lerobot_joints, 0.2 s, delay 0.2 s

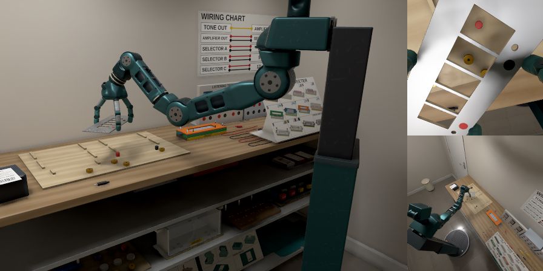R joints 2 61 74 11 -96 168, 675 4 170, 1 0 -100, -96 -26 -1, 125, tips 0 -79 153, 57 33 154, -58 33 154. Torso joints 598. Base. Camera -132 1001 503, 39 -87 -29, -91 -41 2
{"j1.pos": 1.7, "j2.pos": 61.3, "j3.pos": 74.2, "j4.pos": 11.0, "j5.pos": -96.1, "j6.pos": 168.2, "grip.pos": 84, "thumb_x.pos": 0.0, "thumb_y.pos": -78.7, "thumb_z.pos": 152.7, "index_x.pos": 57.4, "index_y.pos": 33.2, "index_z.pos": 153.9, "middle_x.pos": -57.9, "middle_y.pos": 33.4, "middle_z.pos": 153.5, "t1.pos": 598.2, "forward.pos": 0.0, "left.pos": 0.0, "turn_left.pos": 0.0}

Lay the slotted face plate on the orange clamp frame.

{"j1.pos": 1.7, "j2.pos": 61.2, "j3.pos": 74.6, "j4.pos": 11.0, "j5.pos": -96.2, "j6.pos": 168.2, "grip.pos": 74, "thumb_x.pos": 1.0, "thumb_y.pos": -66.7, "thumb_z.pos": 154.4, "index_x.pos": 54.5, "index_y.pos": 26.2, "index_z.pos": 153.8, "middle_x.pos": -56.0, "middle_y.pos": 25.5, "middle_z.pos": 154.2, "t1.pos": 598.2, "forward.pos": 0.2, "left.pos": 0.0, "turn_left.pos": -14.5}
